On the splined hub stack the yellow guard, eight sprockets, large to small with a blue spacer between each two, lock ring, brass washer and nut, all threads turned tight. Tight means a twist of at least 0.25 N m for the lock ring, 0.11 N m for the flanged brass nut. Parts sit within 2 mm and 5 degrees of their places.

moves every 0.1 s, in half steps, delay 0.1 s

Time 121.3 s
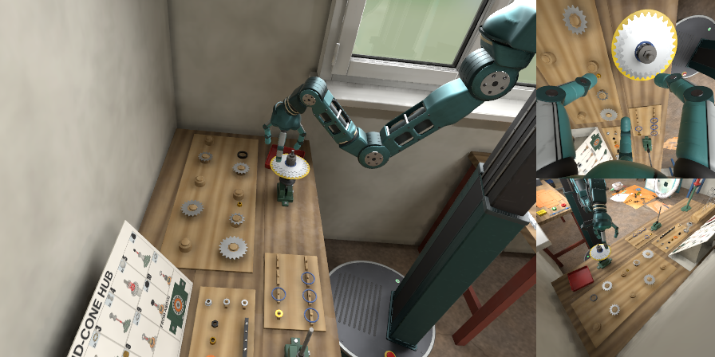C541 R524666479500600500580500440094t500445653i548528652m453527652e591647464

B539502566
B534502559
B526501544
B515501526
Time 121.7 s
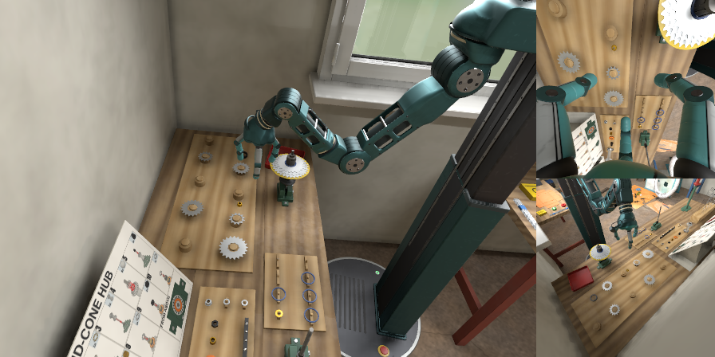C541 R507666459500600500589500455094t500445653i548528652m452527652e577647455

R505496502500500500500
R506496504
hold
hold
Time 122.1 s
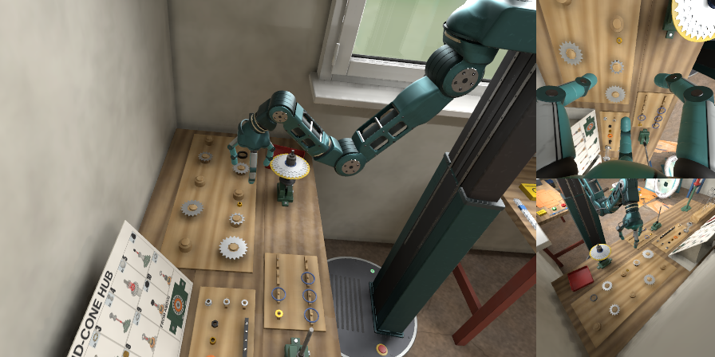C541 R507665457500600500590500456094t500445653i548528652m452527652e575647454

hold
hold
hold
hold
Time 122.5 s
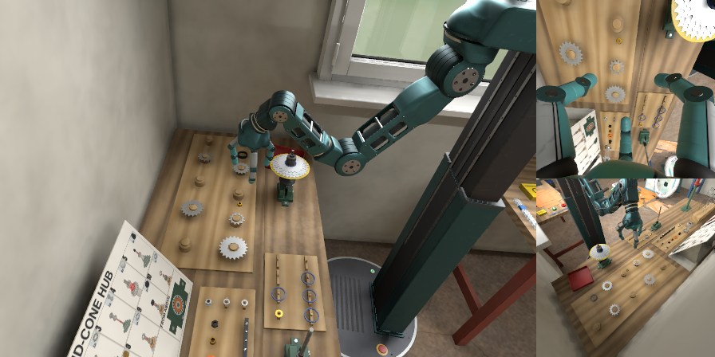C541 R506666457500600500590500456094t500445653i548528652m452527652e575647454

R501508491500498500500
R495520482
R492536469500496500500
R488548458500494500500
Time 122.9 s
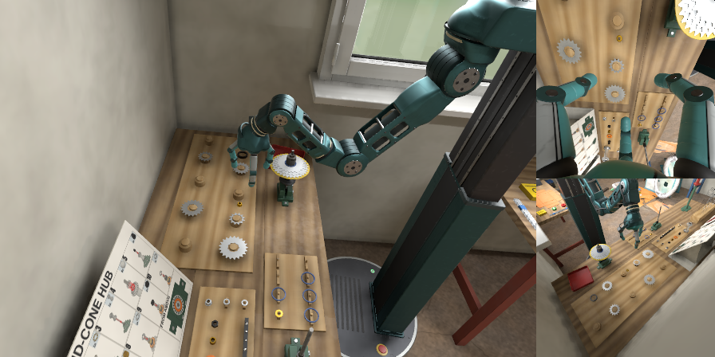C541 R506668455500600500590500457094t500445653i548528652m452527652e576647454

R487562445500490500500
R485568439501490502500
R486572437501490502500
R484572436498490501500
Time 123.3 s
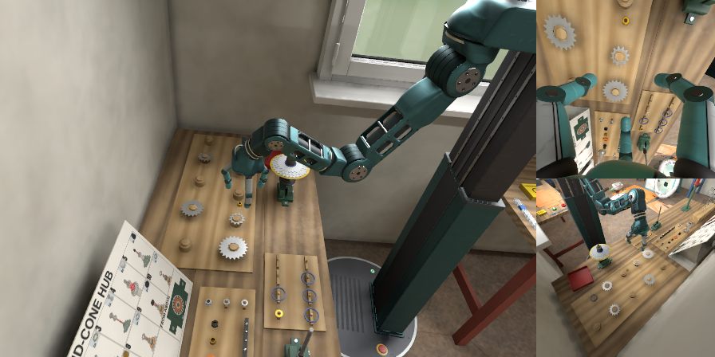C541 R502683442500600501593500464094t500445653i548528652m452527652e579649449

R484574436498490501500
R484570436499492503500
R486564441499492503500
R488554451501494502500
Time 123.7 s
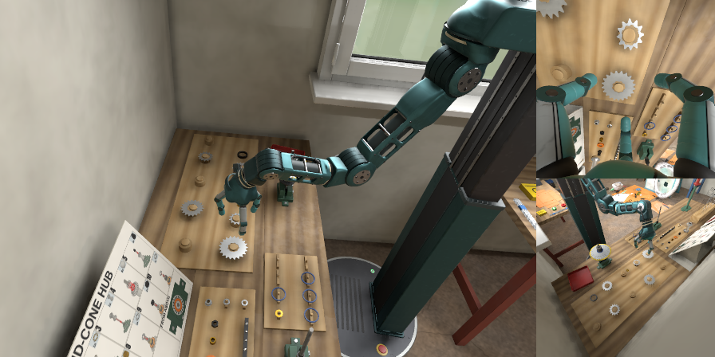C541 R500696430500600500595500469094t500445653i548528652m452527652e579648445

R490542463500496500500
R494530472498496501500
R495518482
R499510492
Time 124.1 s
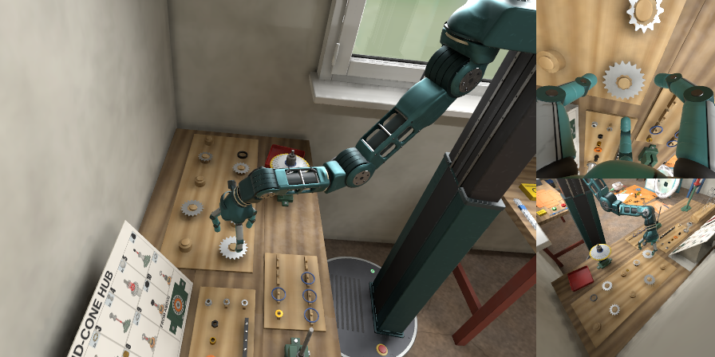C541 R498704423500600500596500473094t500445653i548528652m452527652e577645441

R499502496
hold
hold
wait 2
R498510501
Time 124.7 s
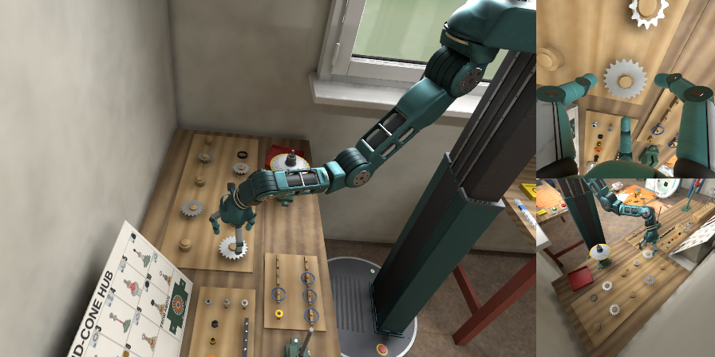C541 R498705422500600500596500473094t500445653i548528652m452527652e576645441

R498522501
R498536501
R498544501
R498542501
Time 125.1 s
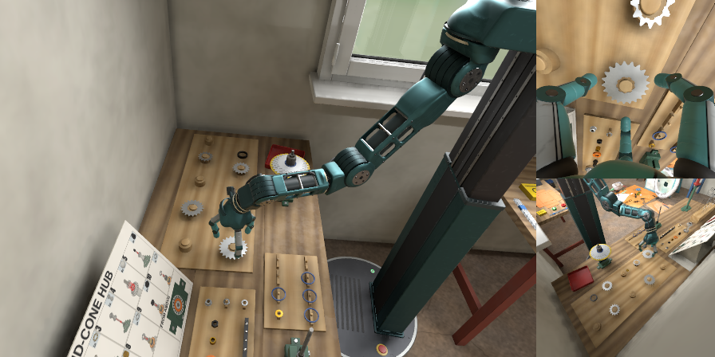C541 R497712422500600500596500473094t500445653i548528652m452527652e575644440

R501532502
R500518500
R500508500
hold
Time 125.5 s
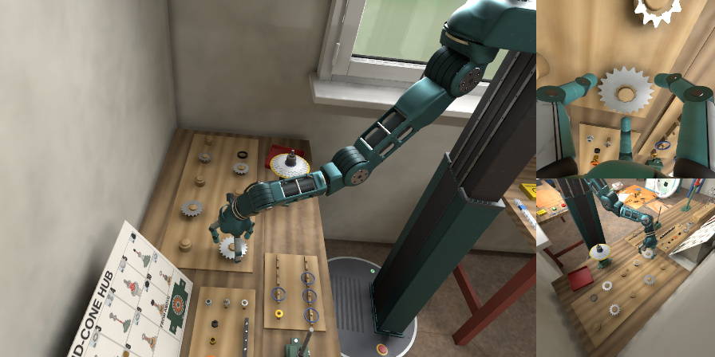C541 R497716422500600499596500472094t500445653i548528652m452527652e574643440

R500502500
R500500500502500499500
R500500500
hold
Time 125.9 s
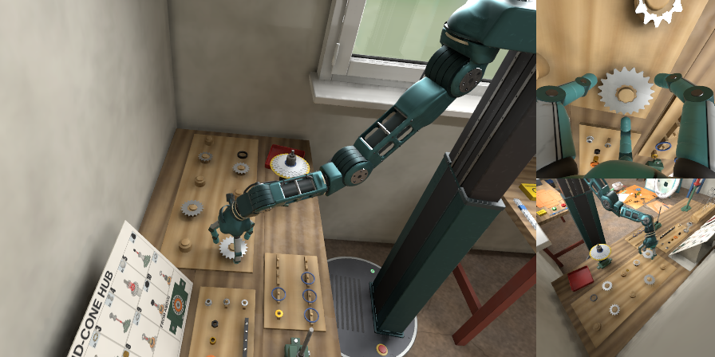C541 R497716422500600500596500472094t500445653i548528652m452527652e574643440

hold
Rt500503500i497499500m503498500
Rt500508500i493496500m508496500
Rt500512500i489494500m511494500
Rt500512500i490494500m510494500
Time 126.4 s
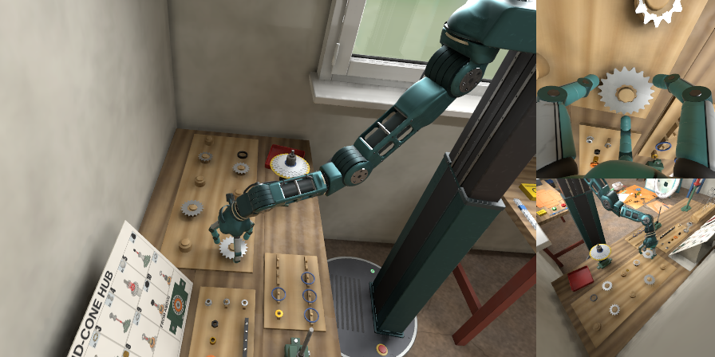C541 R497716422500600500596500472084t500450653i544525652m457525652e574643440

Rt500512500i490494500m510494500
Rt500497500i494496500m510494500
Rt500503499i493496499m507496499
Rt500509497i486492496m514492496
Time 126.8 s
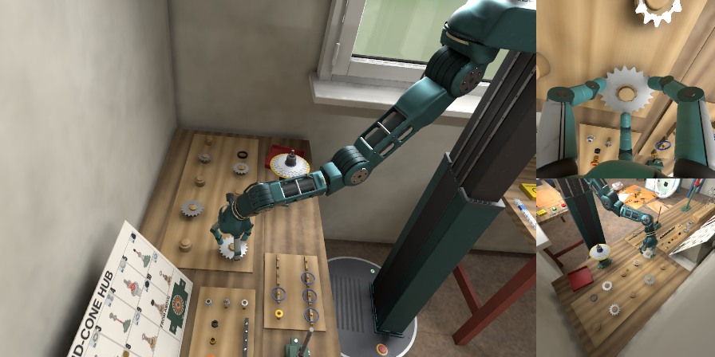C541 R497716422500600500596500472071t500457653i539523653m462522653e574643440

Rt500516496i481489494m518490494
R501502502
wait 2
R501490502
R501478504
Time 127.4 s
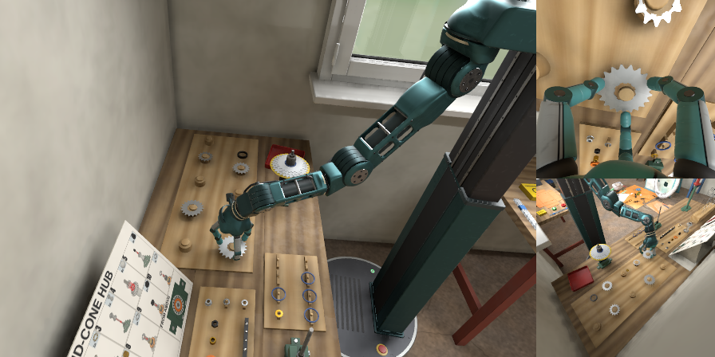C541 R497716422500600500596500473070t500457653i538522653m464521653e574644440

R503456507
R511440517500504500500
R526430539500510500500
R540430564500516500500
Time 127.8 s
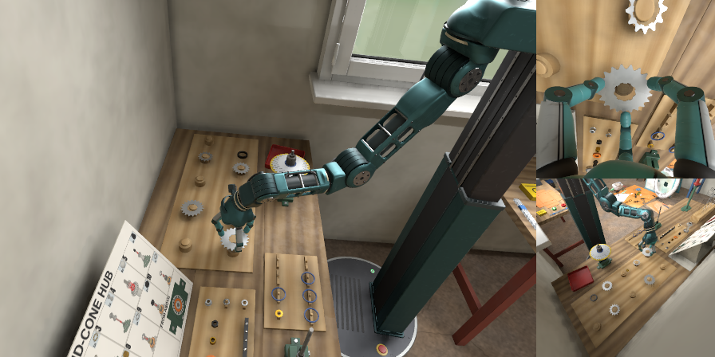C541 R500704426500600500595500470070t500457653i539522653m464521653e579647443

R548434580500520500500
R549438584500524500500
R552440585499524498500
R552442585501526497500
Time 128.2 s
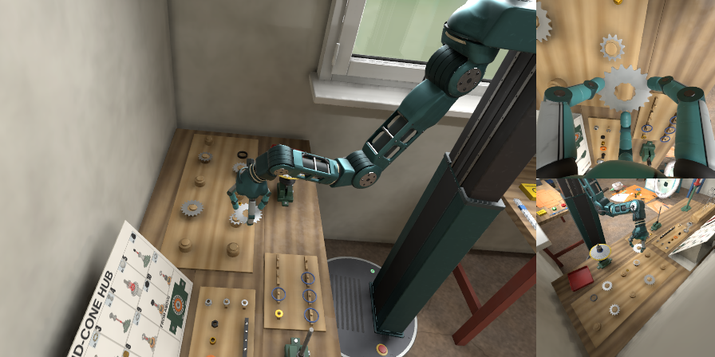C541 R510691443499600499589501455070t500457653i539522653m464521653e587653450

R552442585501526497500
R552442585501528497500
R553440587501528497500
R551440588502530499500
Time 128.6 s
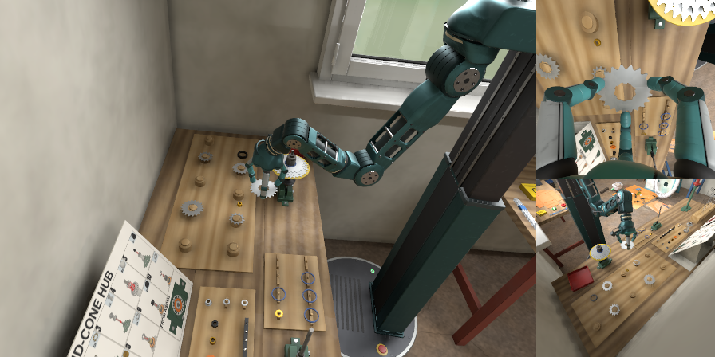C541 R519681458499600500581500441070t500457653i539522653m464521653e591655454

R551442588502530499500
R551444588501528497500
R554452591501522497500
R555464592500518500500
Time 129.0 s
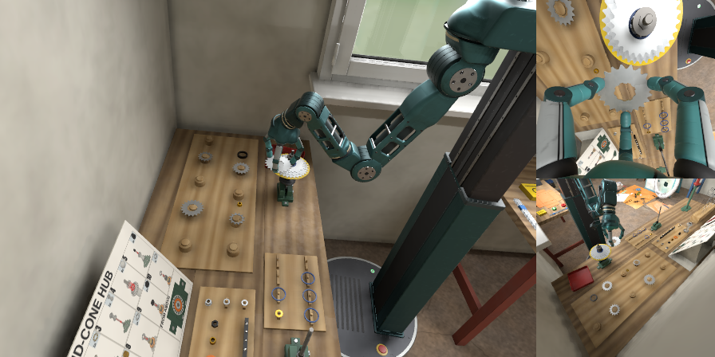C541 R531668478499600500566501425070t500457653i539522653m463521653e591656461

R555484592499520498500
R549500584501524497500
R532516556502528499500
R514526525502528499500
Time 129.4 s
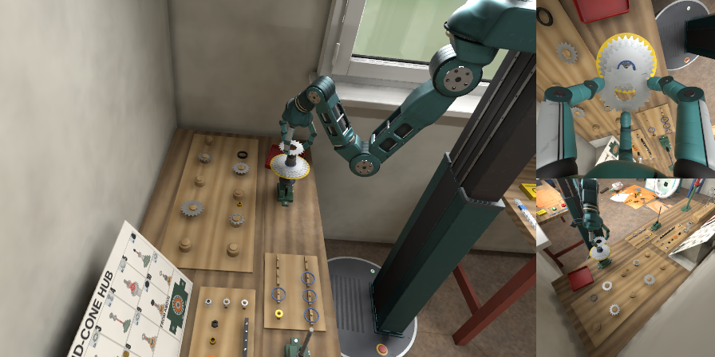C541 R541667495499600500553500415070t500457653i539522653m464521653e595657467

R504536505502522499500
R500538500502514499500
R500528500
R500514500500504500500
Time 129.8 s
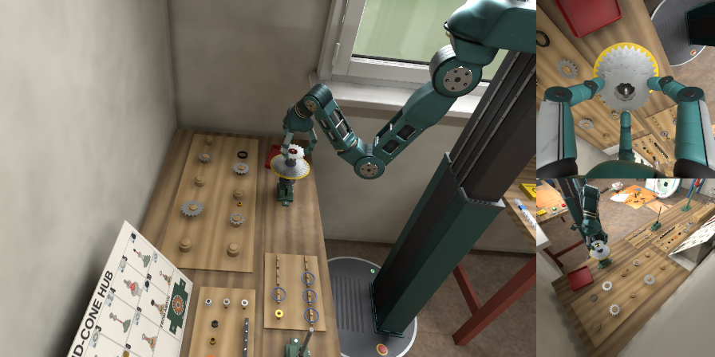C541 R542674495500600500543500410070t500457653i539522653m464521653e599658466

R500506500
R499502498500500500500
R499500498
hold
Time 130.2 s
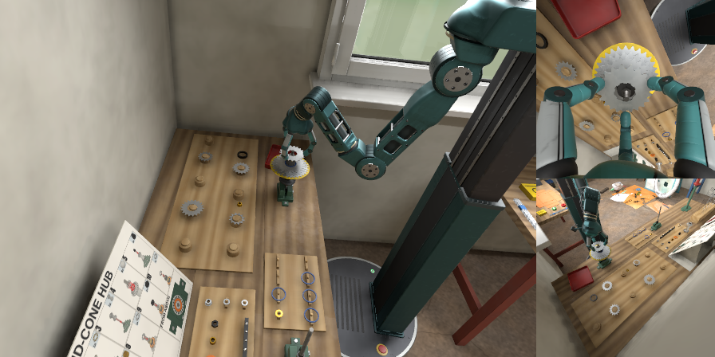C541 R542675495500600500543500410070t500457653i539522653m464521653e599658466

hold
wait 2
R501502502494502502500
R503506503486506508500
R506510504479510512500
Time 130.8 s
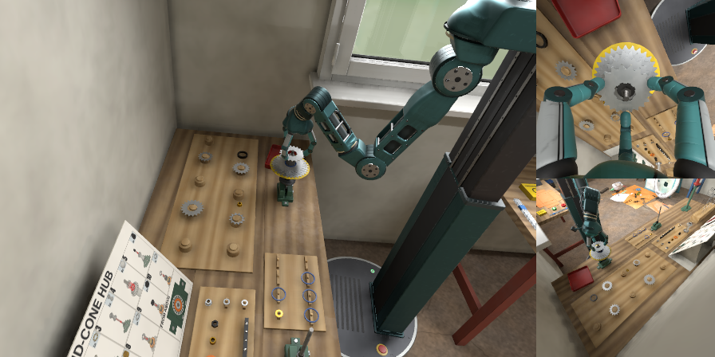C541 R542675495499600498542498409070t500457653i539522653m464521653e600658467

R505510502482508509500
R503508501
R499506498
hold
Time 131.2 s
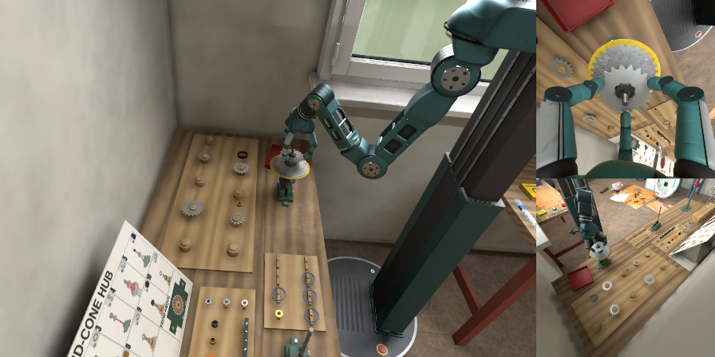C541 R542677496493599488538491408070t500457653i539522653m464521653e601659468

R497500497502500499500
R496500495506500498500
R496500495509500495500
R499500496510500492500
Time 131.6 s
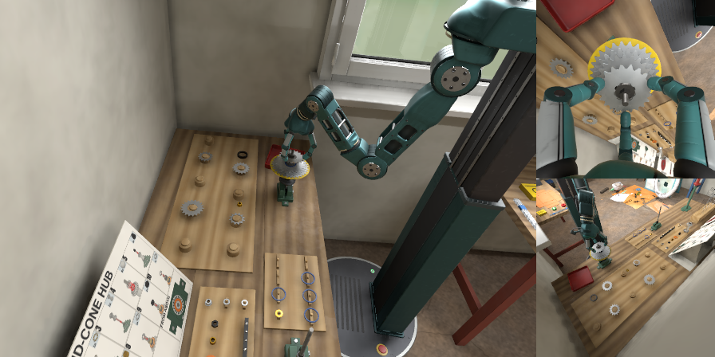C541 R542677495494599491538493408070t500457653i539522653m464521653e601659467

R499500496512498491500
R497502497512500491500
R497504499508500493500
R500508500
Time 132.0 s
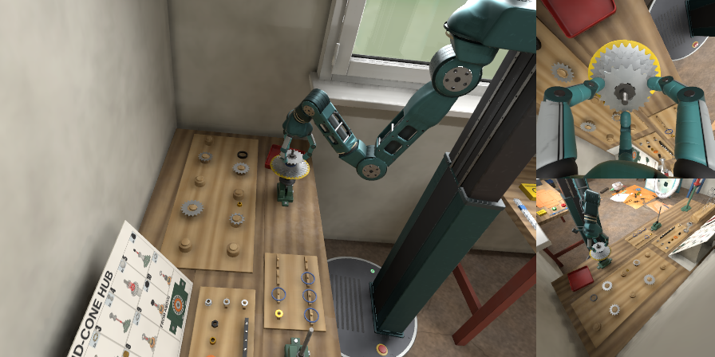C541 R541678494501600498538498407070t500457653i539522653m464521653e599658466

R501510502
R503512501
R500510500
R500512500
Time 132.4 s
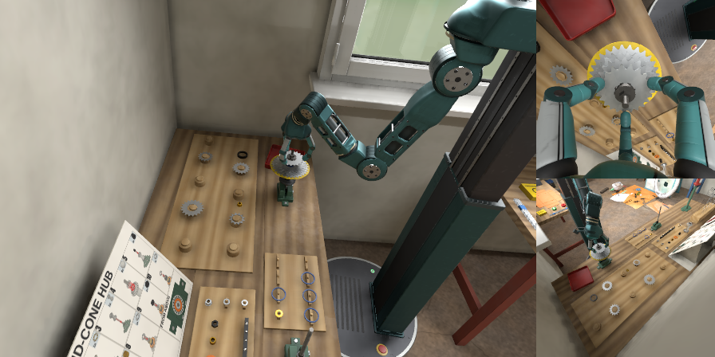C541 R542680495502600499538498408070t500457653i539522653m463521653e600659465

R500512500
R502512499
R500512500
R500512500
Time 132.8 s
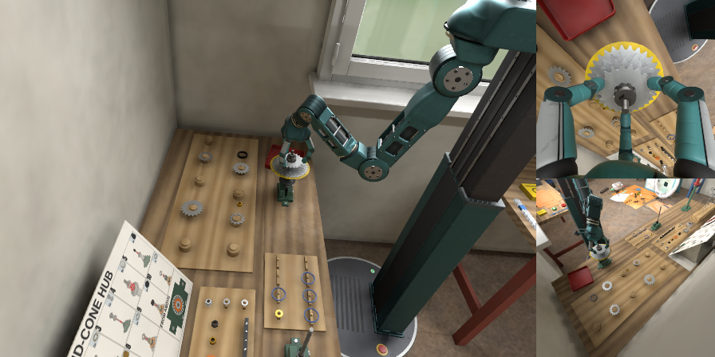C541 R542682494502600499538498408070t500457653i539522653m463521653e602659465

R500512500
R500508500
R500504500
hold
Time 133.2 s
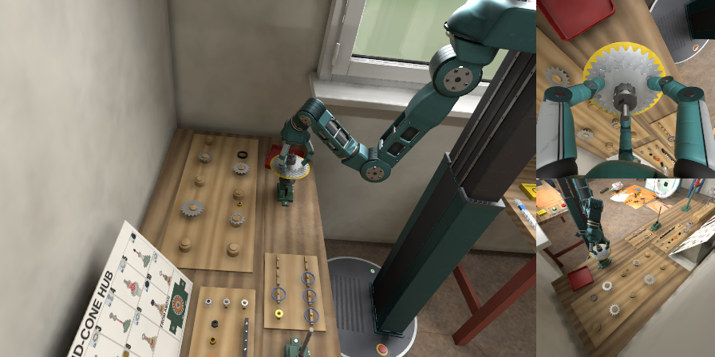C541 R542684495501600499538498407070t500457653i539522653m463521653e603660465

hold
Rt500514497i483490495m516491495
Rt500500502i494496501m504497501
Rt500482504i513508504m485509504
Rt500464501i525515502m473516502
Rt500461498i531518499m467519499
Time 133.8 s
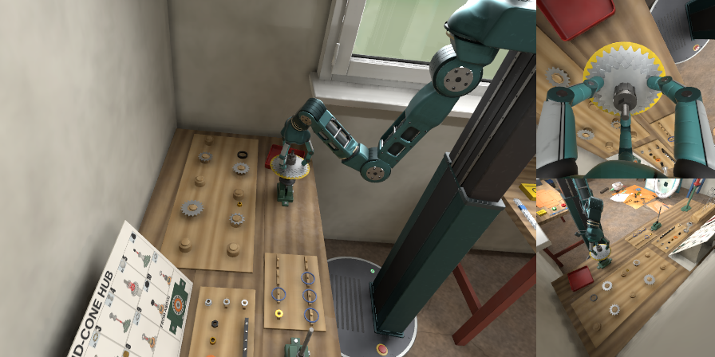C541 R542684494501600499538498407098t500440656i549528657m452528656e603660465

Rt500476497
Rt500491498i514508497m486508497
Rt500497499i507504498
hold
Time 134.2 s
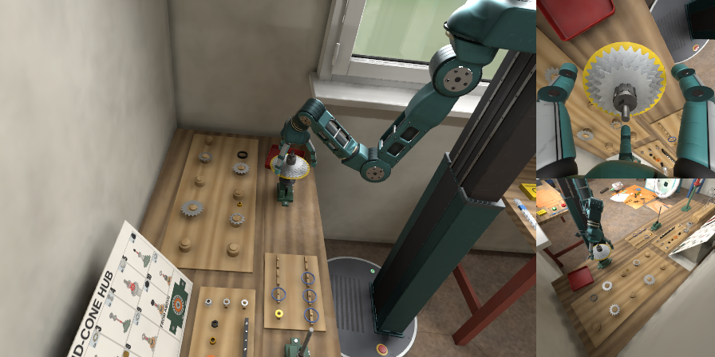C541 R542685495502600499538498407148t500416653i572542653m428542653e603660465

hold
R500486500503500501500t500510500i496498500m505497500
R500468500503500503500t500513500i491495500m510495500
R500444500501496504500t500511500i490494500m509495500
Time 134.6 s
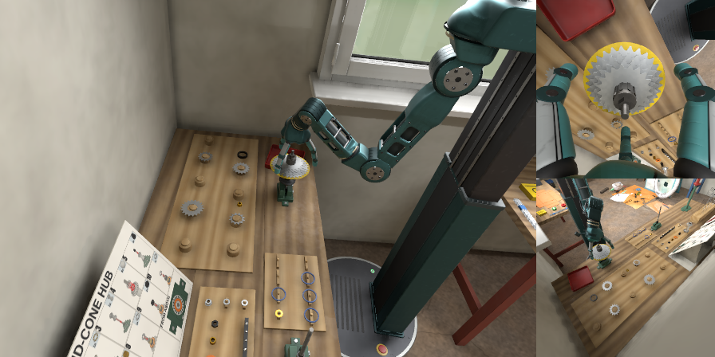C541 R542683495501600500538499407145t500421653i571541653m430541653e603660465

R500428500499492503500t500507499i491495499m509495499
R500430500500480500500t500505499i491495499m509495499
R500444496499468498500t500505500i491495500m509495500
R501464487499462498500t500505500i490494500m510494500
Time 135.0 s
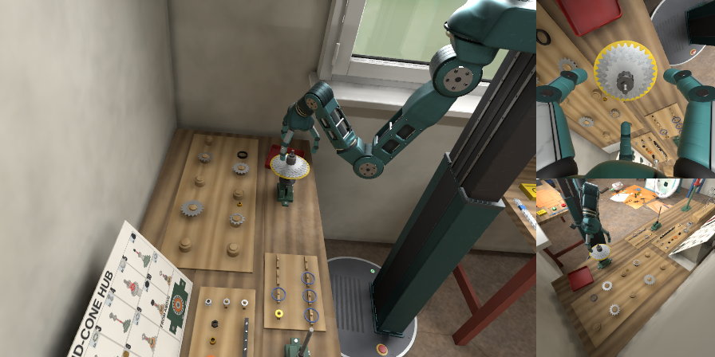C541 R542668494500600500550500413116t500432652i557533652m443533652e596657467

R504480473499460498500t500507500i489494500m511494500
R507492457500460500500t500508500i490494500m510494500
R508496443500460500500t500508500i490494500m510494500
R510502425500460500500t500508500i489494498m510494498
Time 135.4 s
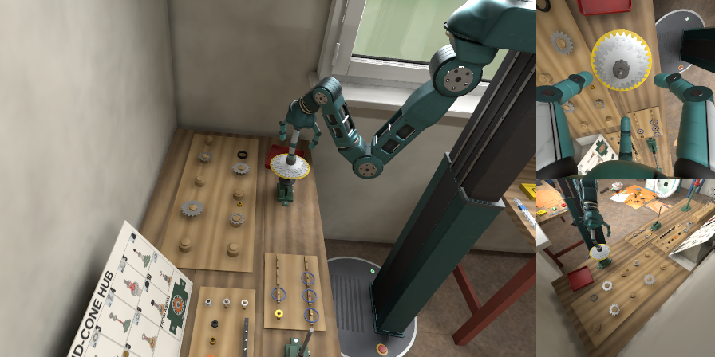C541 R543665486500600500572500431092t500441652i545526652m455526653e598658465

R512508410498466501500t500508500i490494494m510494494
R515522400498486501500t500508500i490494489m510494489
R514536396498506501500t500509500i490494486m511494486
R514548396500512500500t500512494i496498493m504498493
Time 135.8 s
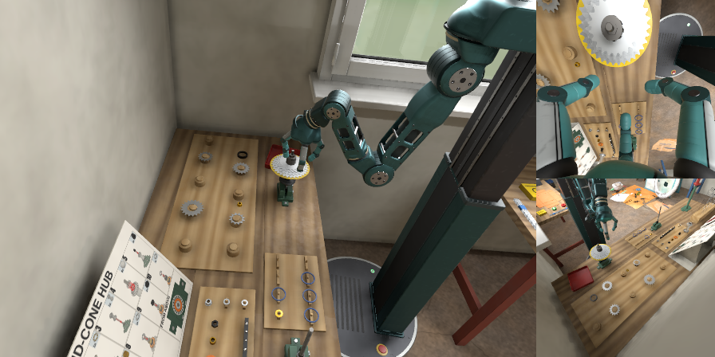C541 R546670467500600500580500440064t500451652i531518642m469518642e605660458

R514554398499504498500t500512490i496498494m504498494
R515556400497488499500t500511487i498499498
R514556402498472501500t500509493m502499498
R514554402498464501500t500505501i494497497m505497497
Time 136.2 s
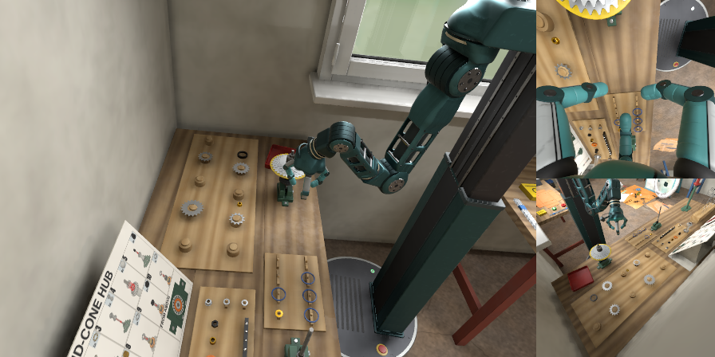C541 R548681446500600501584500446048t500466640i527516637m473516636e613662455

R515554400498462501500t500499500i500500499m501500500
R514556398497462499500t500501497i500500499
R512556399497462499500t500502497i497498499m503498499
R513556401498464501500t500500498i501501501m498501500
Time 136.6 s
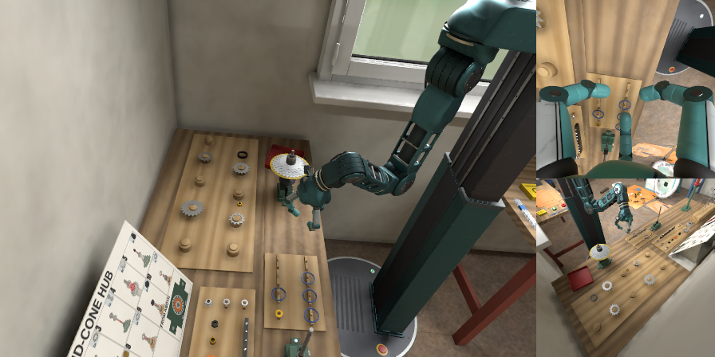C541 R552692425500600501595500470044t500468639i526515635m475515636e617662454

R513554401498464501500t500500497
R512548410498470501500
R508542422497474499500m499501501
R507532440497480499500
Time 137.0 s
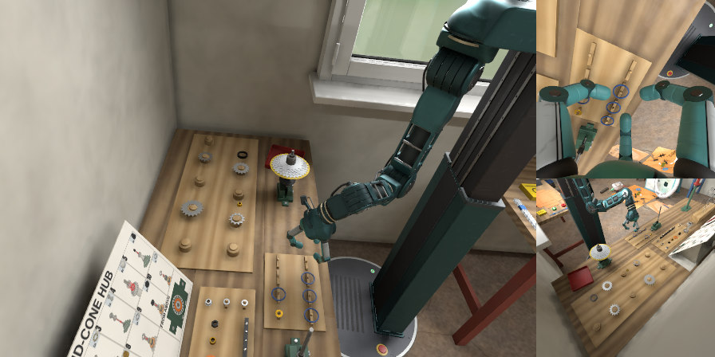C541 R554703407500600501600500491046t500468636i527515636m473516636e616662450

R505524457498486501500
R503514473498492501500
R501508487
hold
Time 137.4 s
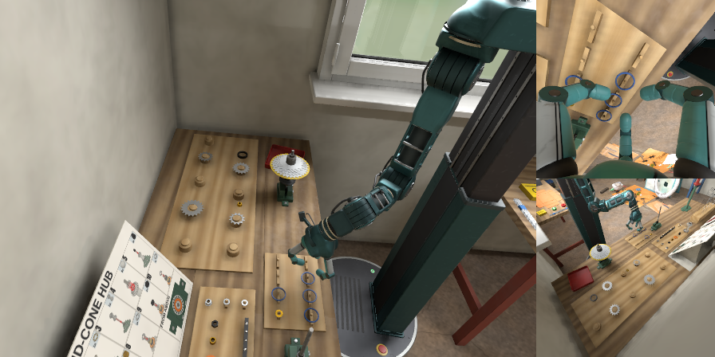C541 R555706400500600501600500499046t500468636i527515636m473516637e615661448

R500500500498500501500
hold
hold
hold
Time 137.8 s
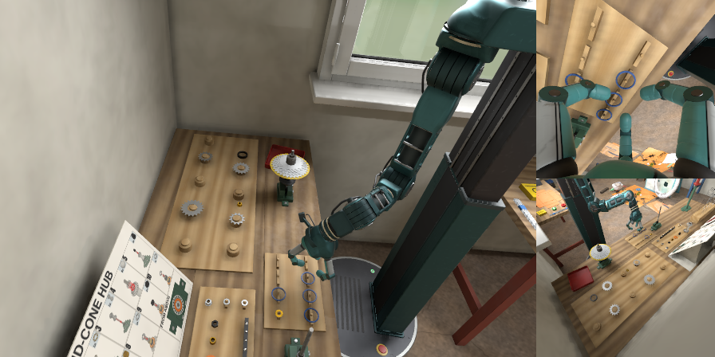C541 R555706400500600500600500499046t500468636i527515636m473516637e616661448

R500514500
R498532501
R498556501
R498568501
R500562500
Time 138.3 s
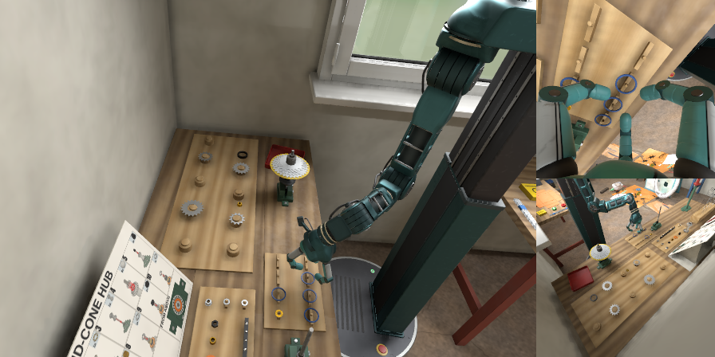C541 R555712400500600500600500499046t500468636i527515636m473516637e616662449

R500546500
R500526500
R500514500
hold
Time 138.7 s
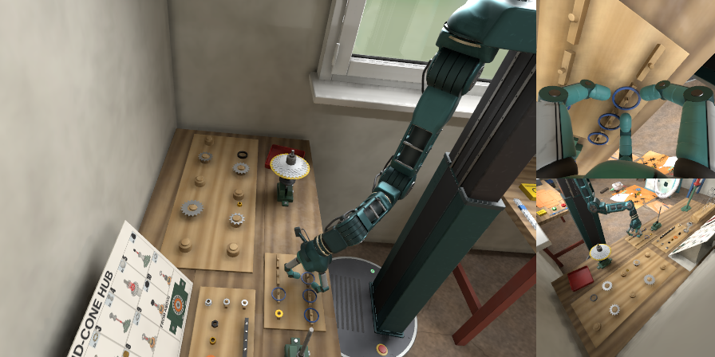C541 R555723400500600500600500499046t500468636i527515636m473516637e616662449

hold
hold
Rt500505500i495497500m505497500
Rt500510500i490495500m510494500
Rt500510501i490494500m511494500
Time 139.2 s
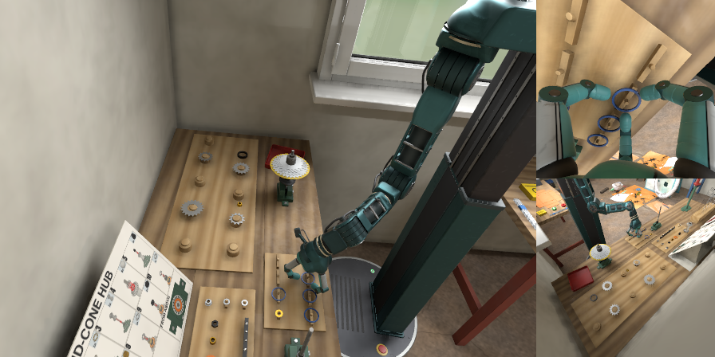C541 R555723400500600500600500499042t500471636i525514636m475514637e616662449

Rt500502501i497499500m503498500
Rt500501498i496497496m504497496
Rt500501496
hold
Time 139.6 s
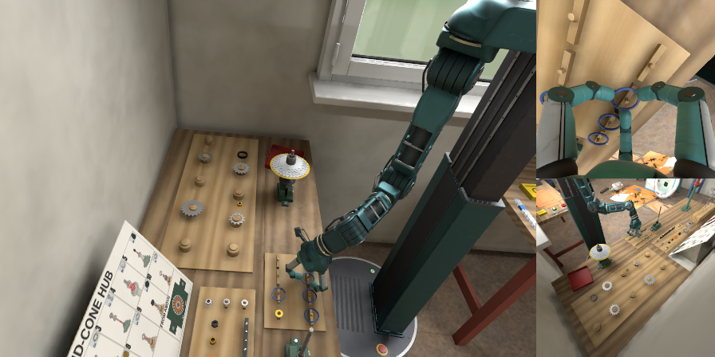C541 R555723400500600500600500499036t500473637i523513637m477513637e616662449

hold
Rt500502499i495497497m505497497
Rt500503500i494497497m506497497
Rt500503499i493496496m507496496
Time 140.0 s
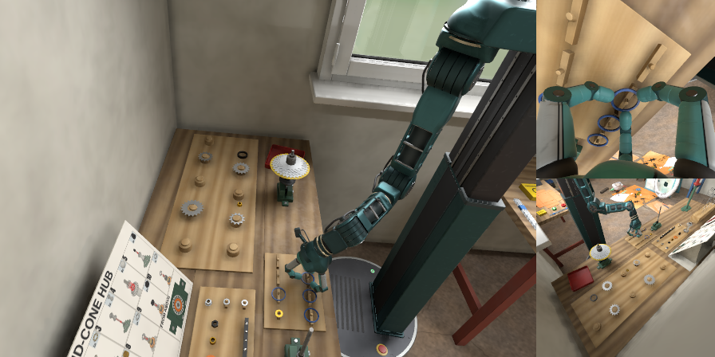C541 R555723400500600500600500499037t500473635i523513636m477513636e616662449

R500496500t500504499
R500486500t500504498i492495495m508495495
R501468502t500505498i491495495m509495495
R500450504
